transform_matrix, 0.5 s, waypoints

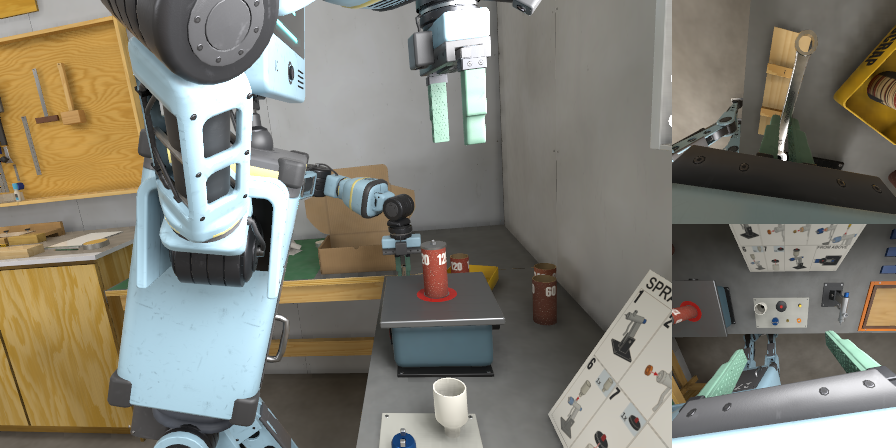R 358 -299 514, 0 0 -100, 0 -100 0, 110. L 402 375 92, -1 0 -100, 97 -23 -1, 13. Base. Camera 194 -794 531, 2 98 -21, 99 -5 -12
right matrix: 1.000 0.000 0.001 0.358 0.000 -1.000 0.002 -0.299 0.001 -0.002 -1.000 0.514; gripper: 0.110
left matrix: 0.229 0.973 -0.010 0.402 0.973 -0.229 -0.003 0.375 -0.005 -0.009 -1.000 0.092; gripper: 0.013
base: 0.000 0.000 0.000

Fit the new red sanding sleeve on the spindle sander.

right matrix: 1.000 -0.001 0.000 0.357 -0.001 -1.000 0.000 -0.298 0.000 0.000 -1.000 0.514
left matrix: 0.229 0.973 -0.003 0.402 0.973 -0.229 -0.001 0.376 -0.002 -0.003 -1.000 0.027; gripper: 0.000
